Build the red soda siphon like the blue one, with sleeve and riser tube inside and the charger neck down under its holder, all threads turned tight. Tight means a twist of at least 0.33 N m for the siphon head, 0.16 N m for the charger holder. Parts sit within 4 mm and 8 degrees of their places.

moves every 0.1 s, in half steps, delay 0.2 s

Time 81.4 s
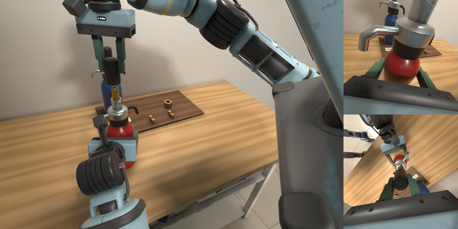C535 R467544357500600500400500507035e534520382 L467598358493536593600499508078e505623255

hold
hold
R502510501
R504522501
R504530501
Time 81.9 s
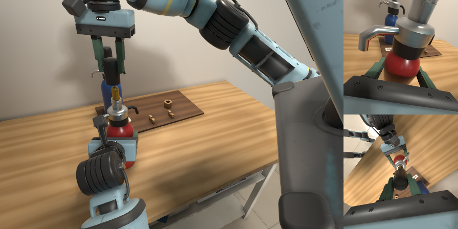C535 R467544357500600500400500507035e534520382 L467598358493536593600499508078e505623255

R504532499499500497500
R503530499
R503526499
R503520499
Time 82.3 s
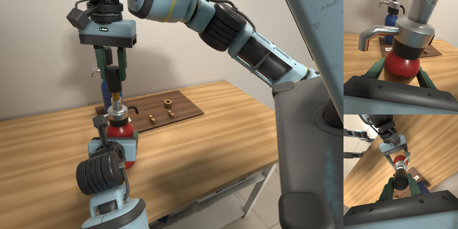C535 R468551357501600500400501507035e534523386 L467598358493536593600499508078e505623255

R500514500
R500512500
R500514500
R500512500
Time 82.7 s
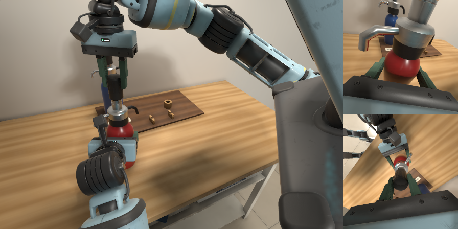C535 R468555357501600499400501507035e534525388 L467598358493536593600499508078e505623255

R500510500
hold
R500504500
R500506500
